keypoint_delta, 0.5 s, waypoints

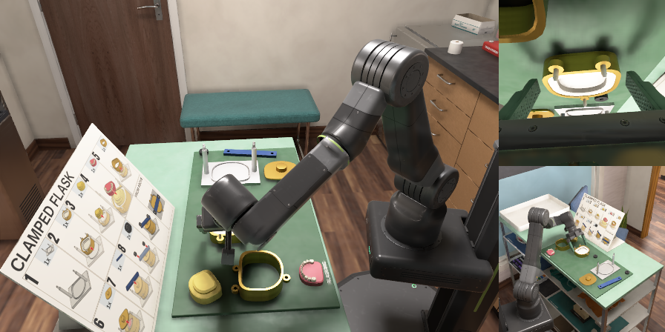R -56 603 634, -5 82 57, -100 0 -8, 110. Base. Camera 652, -1 56 83, 100 2 0

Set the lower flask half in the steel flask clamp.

R500518510499500501499500500 B500500500
